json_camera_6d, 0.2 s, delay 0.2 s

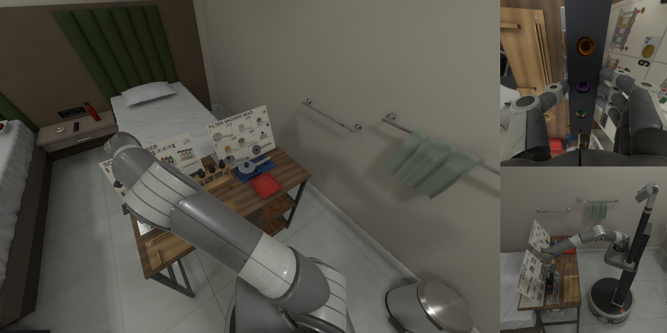R -427 119 795, 0 66 75, -57 -62 55, 50, tips 0 -38 176, 30 35 178, 0 35 178, -30 35 178. Base. Camera 823, 0 -68 -74
{"arm": {"position": [-0.427, 0.119, 0.795], "rotation": [-0.825, 0.420, -0.378, -0.566, -0.618, 0.547], "gripper": 0.050, "thumb": [0.000, -0.038, 0.176], "index": [0.030, 0.035, 0.178], "middle": [0.000, 0.035, 0.178], "ring": [-0.030, 0.035, 0.178]}, "base": [0.000, 0.000, 0.000]}

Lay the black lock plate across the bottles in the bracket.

{"arm": {"position": [-0.426, 0.124, 0.802], "rotation": [-0.825, 0.420, -0.377, -0.565, -0.618, 0.547], "gripper": 0.035, "thumb": [0.000, -0.017, 0.170], "index": [0.030, 0.024, 0.175], "middle": [0.000, 0.023, 0.175], "ring": [-0.030, 0.025, 0.176]}, "base": [0.000, 0.000, 0.000]}
